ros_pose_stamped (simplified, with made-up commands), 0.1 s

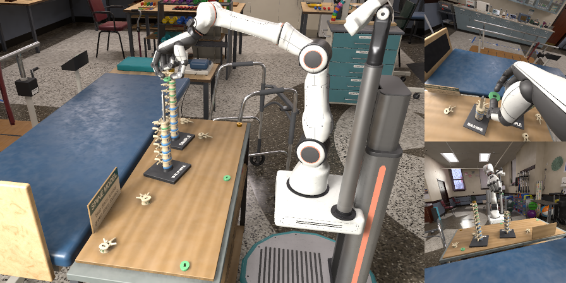R 636 -30 413, 8 35 -93, 96 -26 -2, 11, tips 24 43 155, 25 86 157, 9 64 89, -15 61 80, -31 59 73. Base. Camera 231 1328 903, 15 -87 -48, -99 -17 0
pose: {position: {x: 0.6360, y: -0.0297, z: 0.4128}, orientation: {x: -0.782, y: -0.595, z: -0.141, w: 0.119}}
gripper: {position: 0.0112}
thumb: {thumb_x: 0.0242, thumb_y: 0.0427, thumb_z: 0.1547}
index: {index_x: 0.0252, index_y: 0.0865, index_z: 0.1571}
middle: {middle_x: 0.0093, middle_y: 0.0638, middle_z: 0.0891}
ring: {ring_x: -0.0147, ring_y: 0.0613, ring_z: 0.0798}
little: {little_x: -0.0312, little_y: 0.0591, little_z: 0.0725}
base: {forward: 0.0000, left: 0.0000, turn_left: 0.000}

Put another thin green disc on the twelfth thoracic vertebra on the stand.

pose: {position: {x: 0.6409, y: -0.0318, z: 0.4019}, orientation: {x: -0.781, y: -0.599, z: -0.142, w: 0.109}}
gripper: {position: 0.0000}
thumb: {thumb_x: 0.0255, thumb_y: 0.0495, thumb_z: 0.1525}
index: {index_x: 0.0263, index_y: 0.0795, index_z: 0.1541}
middle: {middle_x: 0.0094, middle_y: 0.0638, middle_z: 0.0890}
ring: {ring_x: -0.0150, ring_y: 0.0618, ring_z: 0.0794}
little: {little_x: -0.0303, little_y: 0.0589, little_z: 0.0730}
base: {forward: 0.0000, left: -0.0002, turn_left: 0.000}
